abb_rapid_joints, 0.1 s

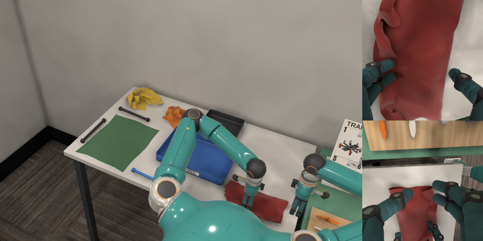R joints 124 84 -67 136 113 -92 -98, 360 -190 101, 0 0 -100, -100 1 0, 29, tips 0 -24 145, 12 23 147, -12 23 147. L joints 133 41 -85 125 -95 83 112, 395 -17 29, 27 -2 -96, 96 -2 27, 83, tips 0 50 146, 12 -50 145, -12 -51 145. Torso joints 322. Base. Camera -567 -84 1163, 71 29 -64, 42 -91 5
T_ROB_R: MoveAbsJ [124.1,84.3,-66.8,136.0,113.3,-92.5,-97.7], vmax, fine, tool0;
T_ROB_R: g_MoveTo 29.5;
T_ROB_R: Set_thumb [0.0,-23.8,145.3];
T_ROB_R: Set_index [11.5,22.7,146.7];
T_ROB_R: Set_middle [-11.5,22.9,146.5];
T_ROB_L: MoveAbsJ [133.3,41.3,-84.7,125.1,-94.7,83.0,112.2], vmax, fine, tool0;
T_ROB_L: g_MoveTo 82.8;
T_ROB_L: Set_thumb [0.0,49.6,145.6];
T_ROB_L: Set_index [11.5,-49.9,145.0];
T_ROB_L: Set_middle [-11.5,-50.6,145.1];
Set_torso [321.9];
Set_base [0.0,0.0,0.0];

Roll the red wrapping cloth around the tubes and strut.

T_ROB_R: MoveAbsJ [124.1,84.3,-66.8,135.9,113.4,-92.6,-97.7], vmax, fine, tool0;
T_ROB_R: g_MoveTo 29.7;
T_ROB_R: Set_thumb [0.0,-24.1,145.4];
T_ROB_R: Set_index [11.5,23.1,146.8];
T_ROB_R: Set_middle [-11.5,22.8,146.6];
T_ROB_L: MoveAbsJ [132.6,41.2,-84.7,124.7,-93.2,82.7,111.3], vmax, fine, tool0;
T_ROB_L: g_MoveTo 106.5;
T_ROB_L: Set_thumb [0.0,51.9,145.4];
T_ROB_L: Set_index [11.5,-71.6,142.4];
T_ROB_L: Set_middle [-11.5,-70.5,142.2];
Set_base [0.0,-0.1,0.0];
